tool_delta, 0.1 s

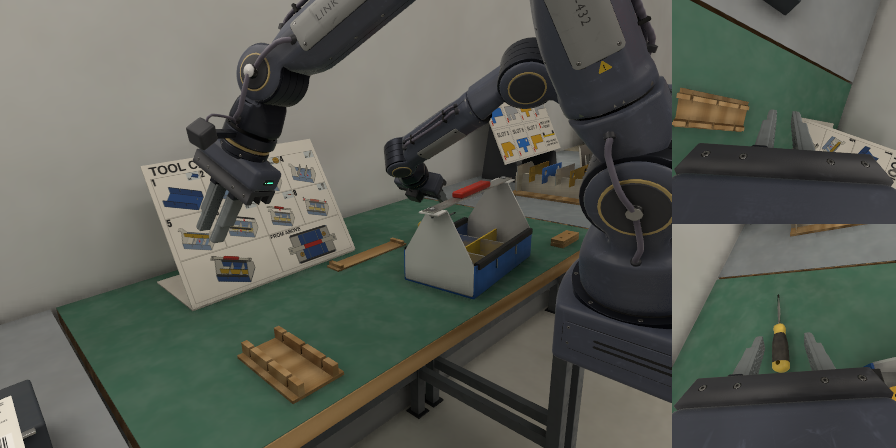R 229 306 1150, 44 60 66, 77 12 -63, 54. L -184 185 608, -49 87 10, -70 -46 54, 19. Base. Camera 1253, -2 30 95, 100 6 0

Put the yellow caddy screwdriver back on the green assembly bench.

R534527489506479516500 L500500499 B500500500
